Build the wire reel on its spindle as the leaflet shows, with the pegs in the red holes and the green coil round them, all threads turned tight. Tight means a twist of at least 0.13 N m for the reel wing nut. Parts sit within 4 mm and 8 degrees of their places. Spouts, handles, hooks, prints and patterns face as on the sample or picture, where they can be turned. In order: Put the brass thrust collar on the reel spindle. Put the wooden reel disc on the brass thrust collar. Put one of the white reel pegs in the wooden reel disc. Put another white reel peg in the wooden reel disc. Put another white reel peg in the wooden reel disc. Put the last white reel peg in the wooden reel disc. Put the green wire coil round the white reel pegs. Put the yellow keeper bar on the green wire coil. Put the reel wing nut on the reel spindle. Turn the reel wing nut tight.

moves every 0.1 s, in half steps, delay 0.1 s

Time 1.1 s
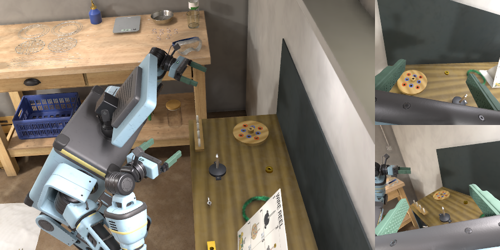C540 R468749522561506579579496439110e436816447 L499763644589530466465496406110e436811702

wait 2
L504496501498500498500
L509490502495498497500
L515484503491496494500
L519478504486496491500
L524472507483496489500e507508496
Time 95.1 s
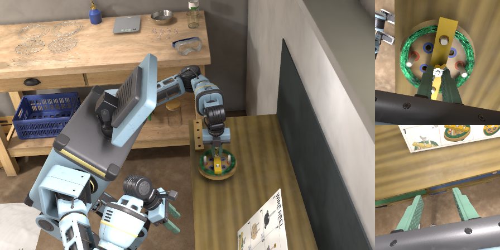C540 R474799481550586500500500400054e410790425 L510824586500600500600500498016e488774661

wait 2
L500500500502546500507
L500500500502592500500
L502500500502608500500e502504498
L502500500500608500500
L502500500500610500507
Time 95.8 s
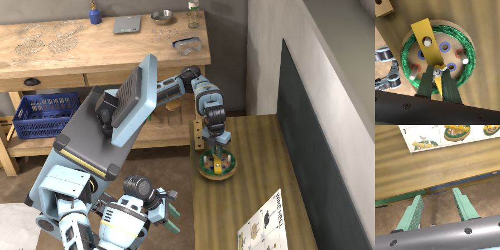C540 R474799481550586500500500400054e410790425 L510824586500600500579500438016e488775660

L502500500502604498500
L503500497500564498500
L503500497500522500500
hold
hold
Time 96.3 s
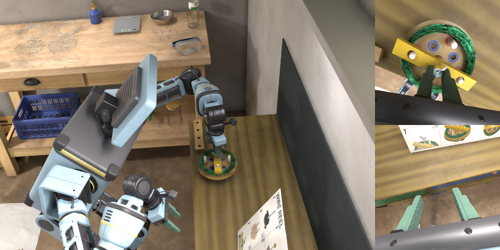C540 R474799481550586500500500400054e410790425 L510824586499600500529500404016e489777660

L503500497500544498500e500496500
L503500497500592498500
L503500497500608498500
L503500497500608498500
L503500495500610498500e502502498
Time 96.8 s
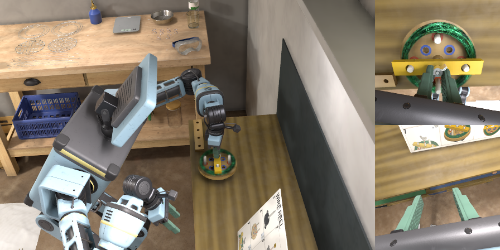C540 R474799481550586500500500400054e410790425 L510824587499600500466500406016e489778660

L503500495500604498500
L503500495500564498500
L503500495500522498500
hold
hold
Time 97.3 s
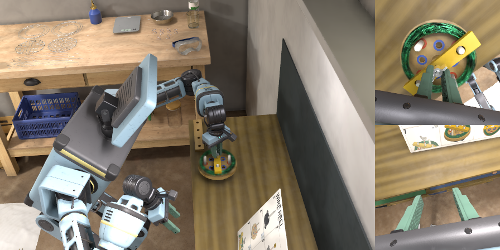C540 R474799481550586500500500400054e410790425 L510824587499600501418500442016e489778660

L503500495500546498500
L503500495500592498500
L501500494500608500500e502502498
L501500494500608500500
L501500494500610500500
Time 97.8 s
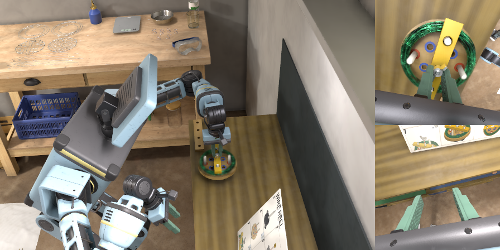C540 R474799481550586500500500400054e410790425 L510824587500600501400500493016e489779660

L501500494498604500500
L499500494498564500500
L499500494498522500500
L499500494498504500500
hold
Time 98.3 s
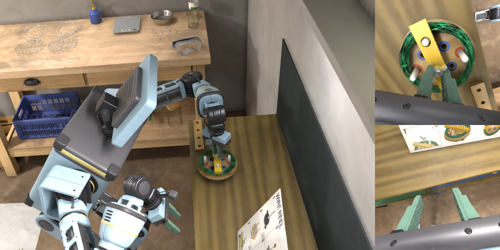C540 R474799481550586500500500400054e410790425 L510824587500600501419499559016e489781660

L499500494498508500500e498494502
L499500494498546500500e498496502
L499500494500586500500
L499500494500606500500
L499500496500610500500
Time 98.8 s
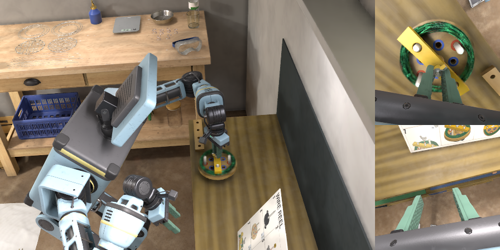C540 R474799481550586500500500400054e410790425 L511824587500600501453499588016e489781660

L497500497500610500500e500500500
L497500497500604500500
L497500497500564500500
L497500497500522502500
hold
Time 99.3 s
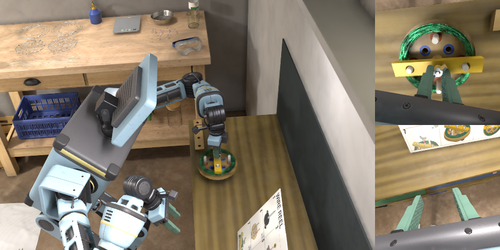C540 R474799481550586500500500400054e410790424 L511824586500600500530500595016e489782660

L498500498500500500500
hold
L498500498500506500500
L498500498500534500500
L498500498500564500500
L498500498500576500500
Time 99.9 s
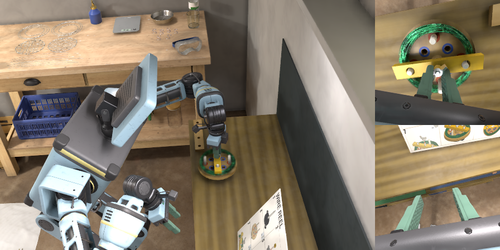C540 R474799481550586500500500400054e410790425 L511824586500600500542500591016e489782660

L498500498502578500500
L498500498502582500500
L498500498500576500500e500498500
L500500498500548500507
hold
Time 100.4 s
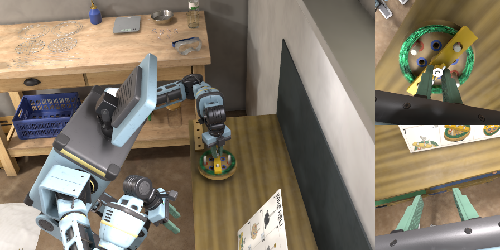C540 R474799481550586500500500400054e410790425 L510824586500600500592500540017e490783660

hold
hold
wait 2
L500500500500500500533
hold
hold
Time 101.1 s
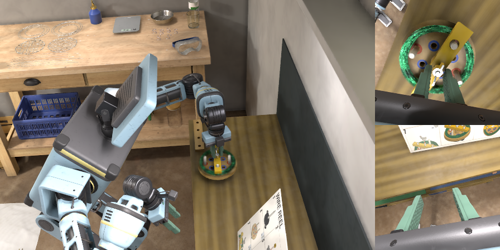C540 R474799481550586500500500400054e410790425 L510824586500600500594500533029e490783659

L500500500
hold
hold
L500500500500478500500
L500500500500440500500
L500500500500414500500
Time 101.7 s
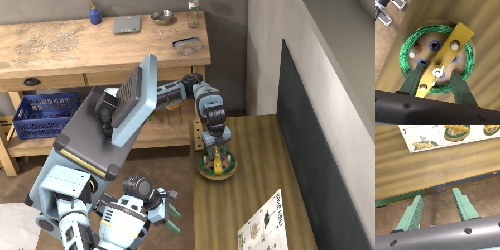C540 R474799481550586500500500400054e410790425 L510824586500600500592500539049e490783659

L500500500498408500500e498494502
L500500500498406500500
L500500500500404500500
L500502500500406500500
L500500500498406500500e498492502
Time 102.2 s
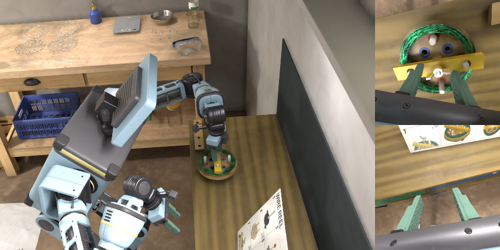C540 R474799481550586500500500400054e410790425 L510824586500600500530500595049e490782659

L500500500498404500500
L500498500500406500500
L500500500500406500500
L500500500498406500500e498494502
L500500500498406500500
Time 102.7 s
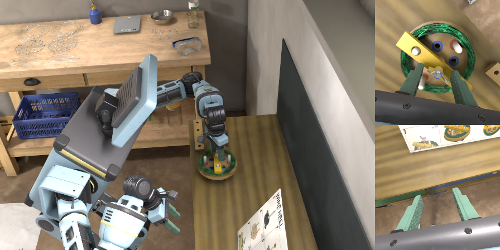C540 R474799481550586500500500400054e410790425 L510824586500600500444500583049e490781660

L500500500500406500500
L500500500500428500500
L500500500500464500500
hold
hold
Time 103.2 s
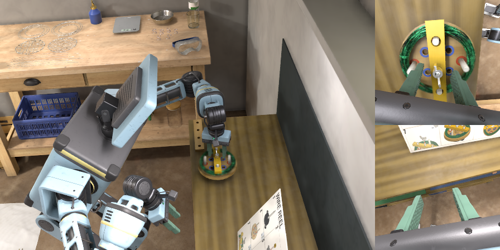C540 R474799481550586500500500400054e410790425 L510824586500600500404500529049e489780660

L500500500500502500460
L500500500500502500460
L500500500500500500460
L500500500500500500473
hold
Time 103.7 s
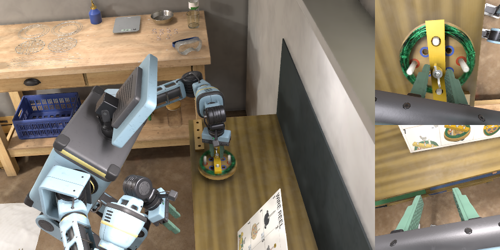C540 R474799481550586500500500400054e410790425 L510824586500600500404500529021e489780660

hold
hold
hold
L502500500500544500508e498494502
L502500500500582500500
L502500500500562498508
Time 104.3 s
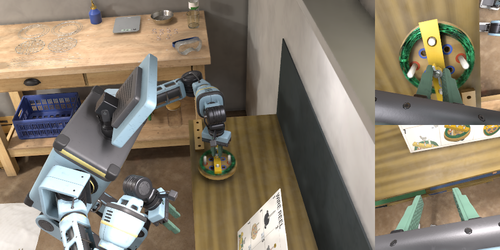C540 R474799481550586500500500400054e410790425 L510824586499600500412499548018e489780660

L500500500500530498508
L500500500500518498508
L500500500500516500508
hold
hold
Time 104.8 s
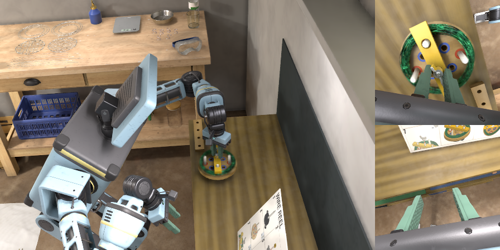C540 R474799481550586500500500400054e410790425 L510824586499600500419500559022e489780660

L500500500502512498534
hold
hold
L500500500500506500500
L500498500
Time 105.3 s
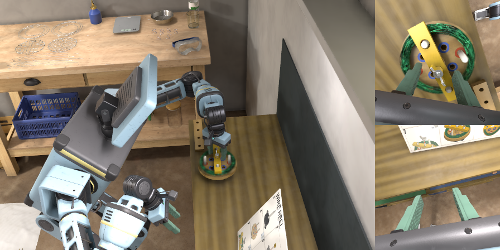C540 R474799481550586500500500400054e410790425 L510824586500600500422500563056e489780660

L500488500
L500474500498500498500
L498460500495494495500
L494452501494486489500
L489452504490480484500
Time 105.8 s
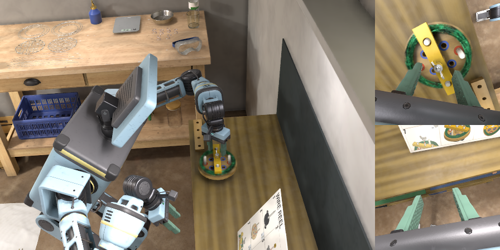C540 R474799481550586500500500400054e410790425 L510817586503600498421504561056e489778660

L483456506487478478500
L477460509485478479500
L475460509485478479500
L475462509485476479500
L473464510485476479500
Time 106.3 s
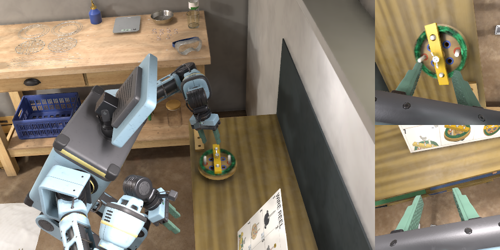C540 R474799481550586500500500400054e410790425 L505806588524596488413527542056e484774668

L477470509488482482500
L483476508491486488500e485482515
L491488504497492495500e493490508
Le500498500
hold
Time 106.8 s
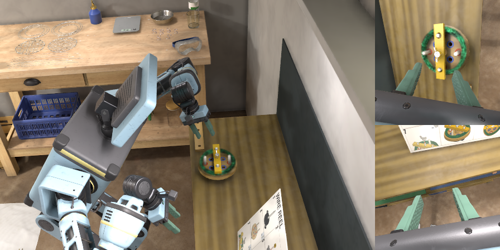C540 R474799481550586500500500400054e410790425 L500800590538591485413541527056e480770673

hold
hold
hold
hold
hold
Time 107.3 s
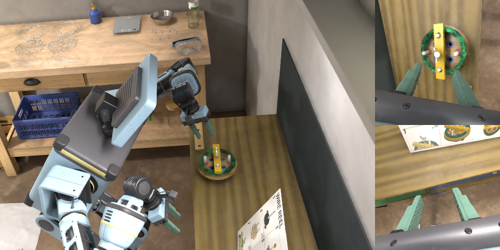C540 R474799481550586500500500400054e410790425 L500800590538591485413540527056e480770673

hold
hold
hold
hold
hold
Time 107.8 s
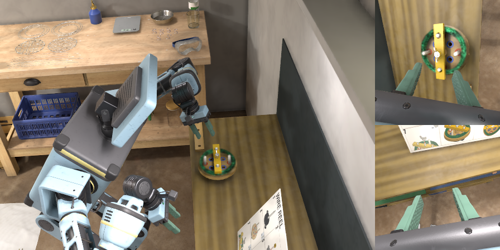C540 R474799481550586500500500400054e410790425 L500800590538591485413540527056e480770673

done
